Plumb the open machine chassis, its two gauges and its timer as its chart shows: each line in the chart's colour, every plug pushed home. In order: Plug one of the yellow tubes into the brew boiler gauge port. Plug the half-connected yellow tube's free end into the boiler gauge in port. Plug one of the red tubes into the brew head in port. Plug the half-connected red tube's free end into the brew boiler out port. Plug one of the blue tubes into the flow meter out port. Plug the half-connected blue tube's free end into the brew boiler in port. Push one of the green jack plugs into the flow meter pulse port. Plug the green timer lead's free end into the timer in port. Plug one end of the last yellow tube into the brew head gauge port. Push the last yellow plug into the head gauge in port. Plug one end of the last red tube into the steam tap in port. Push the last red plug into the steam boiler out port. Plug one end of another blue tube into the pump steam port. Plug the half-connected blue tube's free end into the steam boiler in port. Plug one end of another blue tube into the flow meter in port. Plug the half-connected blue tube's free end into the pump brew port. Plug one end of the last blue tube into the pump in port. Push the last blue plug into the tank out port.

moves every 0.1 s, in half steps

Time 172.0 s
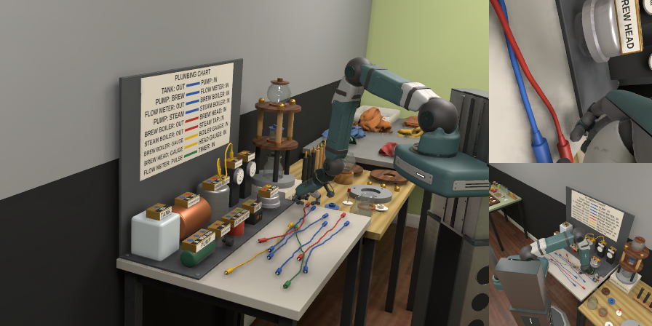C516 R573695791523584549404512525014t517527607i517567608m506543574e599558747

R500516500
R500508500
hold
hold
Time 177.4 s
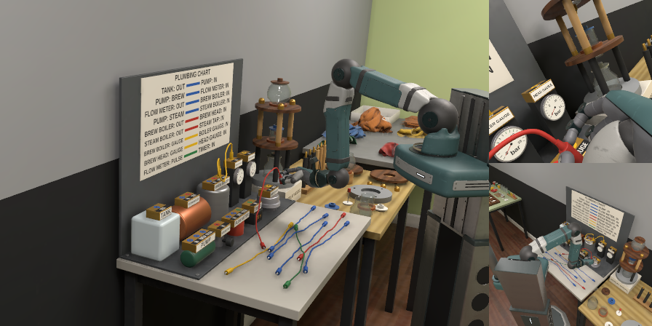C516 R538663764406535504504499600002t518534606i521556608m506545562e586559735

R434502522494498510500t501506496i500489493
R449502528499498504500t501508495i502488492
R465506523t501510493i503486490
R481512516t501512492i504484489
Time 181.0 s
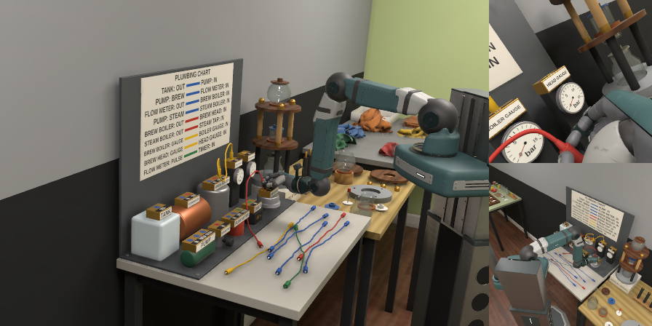C516 R524668770404528502502498600002t519534606i519556608m506545563e582570734

R509512499500500496500t500511494i503484489
R510512497500500496500t500514492i504482486
R512514496500500496500t500516490i505480484
Rt500519488i505478482
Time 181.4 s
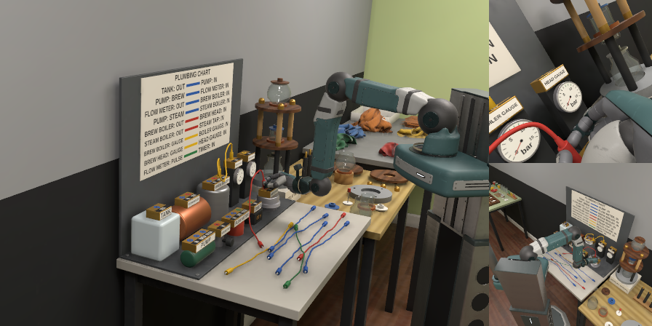C516 R526670770405530502502497600003t521534606i519556608m506545563e583570735

Rt500522486i506476479
Rt500523485i507475478
hold
Rt499522485i506475477
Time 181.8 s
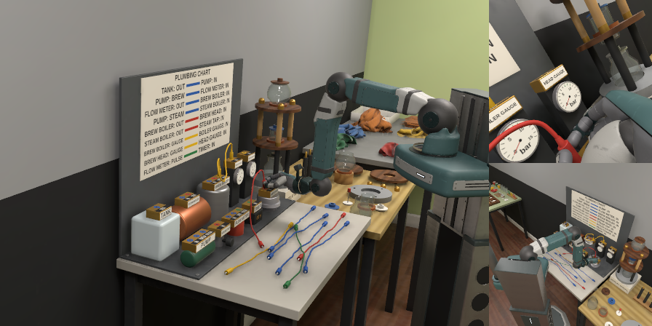C516 R526670770405530503502497600002t521534606i519556608m506545563e583570735

hold
hold
R506512496497500497500
R507518494498500495500
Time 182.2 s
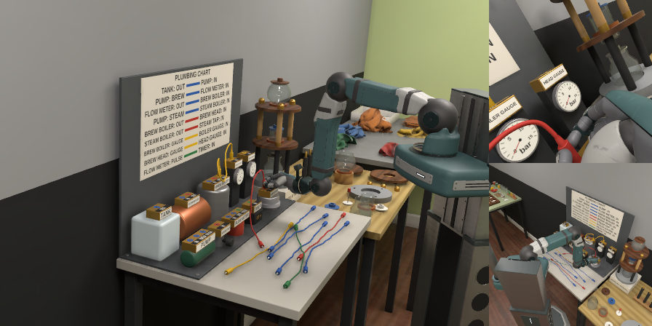C516 R526670770405531502502498600002t521534606i519557608m506545563e583570735

R509522493498500493500
R509526493498500493500t500523483i505475479
R509528493498500493500
R510528491
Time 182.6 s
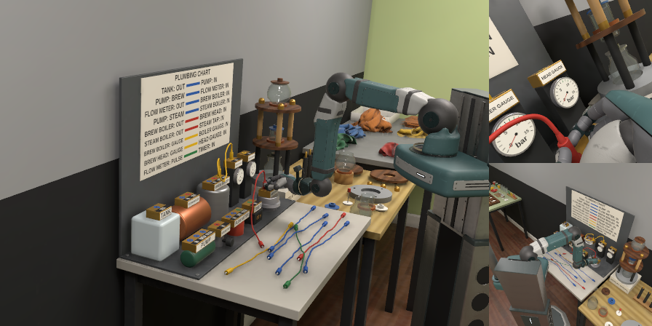C516 R526672770406534502501497600001t523535605i519557609m506545563e583570735

R507522492
R507522492497500497500
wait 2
R500512496
R494504498
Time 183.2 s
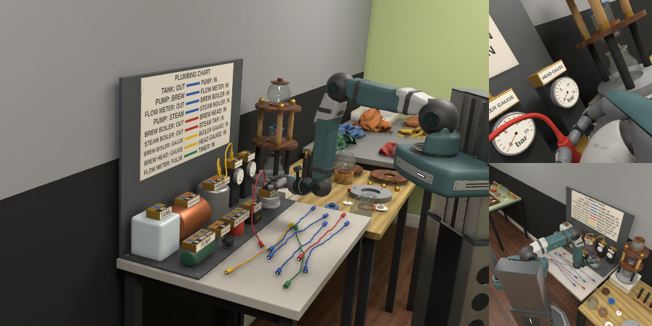C516 R526672770406534502501497600001t523535605i519557609m506545563e583570735

R489498500
R485494501498500499500
R486494503
hold
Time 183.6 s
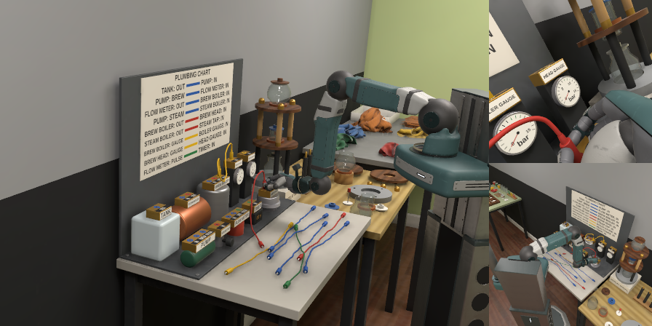C516 R525671770406535501501498600001t521536605i519557608m506545563e583569734

hold
Rt500512494i502485491
Rt501500500i500499500
Rt500498500i499502500
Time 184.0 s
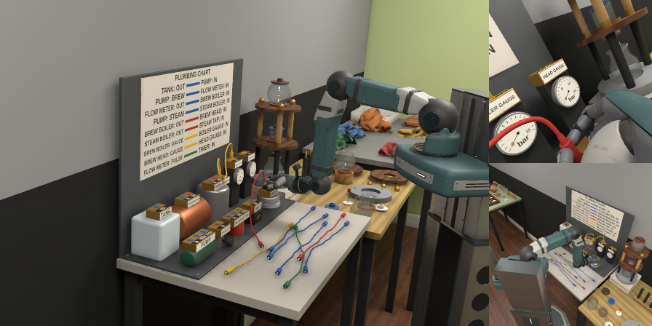C516 R525671770406535501501498600002t521535605i519558609m506545563e583569735

R488496504t500496500i499504500
Rt499490501i499509499m500499503
R499498504t497490501i499509499m500499506
Rt497495501i499505499m500500506
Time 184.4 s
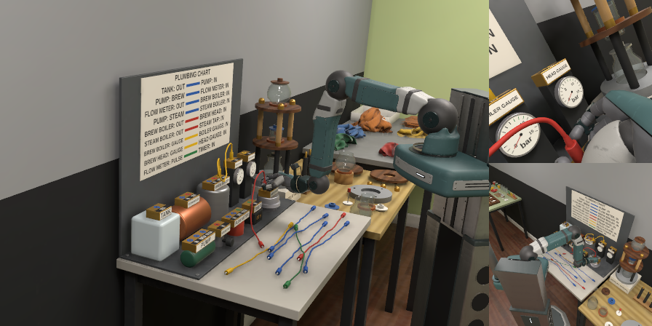C516 R524671771406535501500498600016t519525606i518567608m506544567e582568734

Rt498500501i499501500m500500506
Rm500499505
Rm500499504
R507498498t500501500
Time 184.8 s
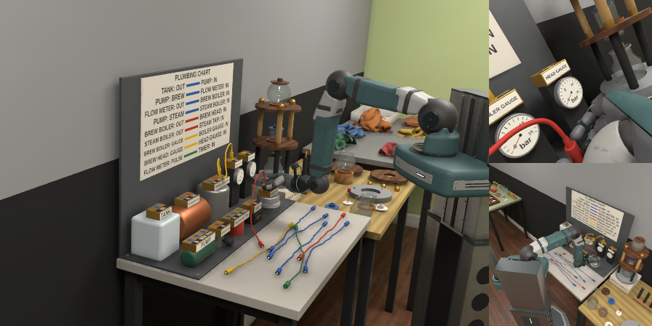C516 R524671771406535501500498600015t518526607i517567608m506543573e583568734

R520496499500502500500
R531494497500504500500m500500501
R537494488
R543490476
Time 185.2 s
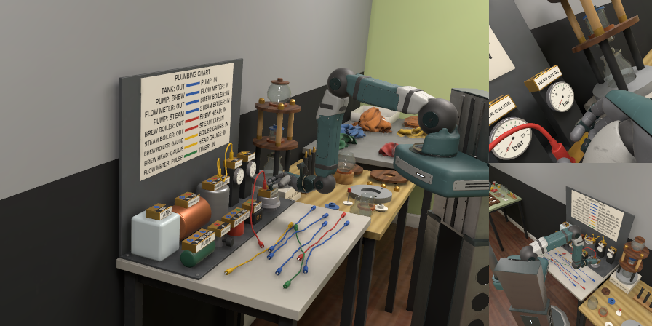C516 R531669769406535503502498600014t518527607i517567608m506543574e584567735

R555486463500502500500
R563484447503500497500
R565484431506494490500
R547490422512486479500
